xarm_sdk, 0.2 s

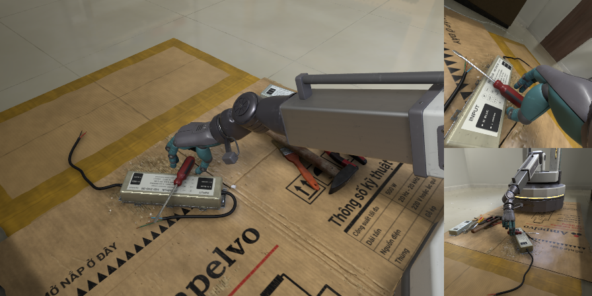R 784 77 63, 18 8 -98, 87 46 20, 44, tips 15 18 122, 23 77 123, 6 77 123, -9 31 79, -18 32 70. Camera 325 434 655, 51 -53 -68, -72 -69 0
arm.set_servo_cartesian([784.1, 76.7, 62.5, 168.6, 0.8, 117.8])
arm.set_gripper_position(403)
arm.move_thumb(14.6, 17.6, 122.2)
arm.move_index(23.5, 76.8, 122.7)
arm.move_middle(5.9, 76.8, 122.8)
arm.move_ring(-8.8, 31.2, 78.6)
arm.move_little(-18.1, 32.1, 70.1)

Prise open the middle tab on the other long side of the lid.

arm.set_servo_cartesian([782.9, 78.9, 62.3, 176.8, 2.9, 114.8])
arm.set_gripper_position(406)
arm.move_thumb(14.7, 17.7, 122.2)
arm.move_index(23.5, 77.2, 122.6)
arm.move_ring(-8.9, 31.3, 77.5)
arm.move_little(-17.9, 32.2, 70.7)
